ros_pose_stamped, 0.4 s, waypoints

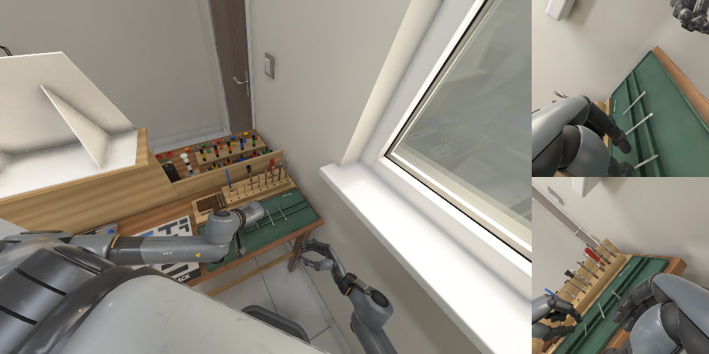R 363 -19 57, -9 98 -18, 99 6 -16, 30, tips 17 23 123, 26 70 125, 6 70 124, -15 70 121. L 426 182 50, 29 16 -94, -83 53 -16, 2, tips 16 -33 124, 25 -60 125, 6 -44 74, -13 -40 66. Base. Head 20 48. Camera 124 27 665, 63 23 -74, 34 -94 0
right_pose: {position: {x: 0.3634, y: -0.0189, z: 0.0574}, orientation: {x: -0.562, y: -0.521, z: -0.394, w: 0.507}}
right_gripper: {position: 0.0303}
right_thumb: {thumb_x: 0.0170, thumb_y: 0.0234, thumb_z: 0.1235}
right_index: {index_x: 0.0256, index_y: 0.0701, index_z: 0.1246}
right_middle: {middle_x: 0.0056, middle_y: 0.0703, middle_z: 0.1245}
right_ring: {ring_x: -0.0147, ring_y: 0.0701, ring_z: 0.1212}
left_pose: {position: {x: 0.4257, y: 0.1821, z: 0.0497}, orientation: {x: -0.485, y: 0.858, z: 0.000, w: 0.170}}
left_gripper: {position: 0.0019}
left_thumb: {thumb_x: 0.0164, thumb_y: -0.0332, thumb_z: 0.1237}
left_index: {index_x: 0.0246, index_y: -0.0598, index_z: 0.1250}
left_middle: {middle_x: 0.0056, middle_y: -0.0435, middle_z: 0.0745}
left_ring: {ring_x: -0.0131, ring_y: -0.0405, ring_z: 0.0662}
base: {forward: 0.0000, left: 0.0000, turn_left: 0.000}
head: {pan: 0.352, tilt: 0.838}

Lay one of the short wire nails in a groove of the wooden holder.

right_pose: {position: {x: 0.3635, y: -0.0189, z: 0.0574}, orientation: {x: -0.562, y: -0.521, z: -0.394, w: 0.507}}
right_gripper: {position: 0.0307}
right_thumb: {thumb_x: 0.0171, thumb_y: 0.0230, thumb_z: 0.1238}
right_index: {index_x: 0.0256, index_y: 0.0697, index_z: 0.1247}
right_middle: {middle_x: 0.0056, middle_y: 0.0699, middle_z: 0.1246}
right_ring: {ring_x: -0.0148, ring_y: 0.0704, ring_z: 0.1212}
left_pose: {position: {x: 0.4288, y: 0.1805, z: 0.0205}, orientation: {x: -0.485, y: 0.858, z: -0.004, w: 0.169}}
left_gripper: {position: 0.0022}
left_thumb: {thumb_x: 0.0165, thumb_y: -0.0333, thumb_z: 0.1238}
left_index: {index_x: 0.0250, index_y: -0.0600, index_z: 0.1251}
left_ring: {ring_x: -0.0132, ring_y: -0.0405, ring_z: 0.0663}
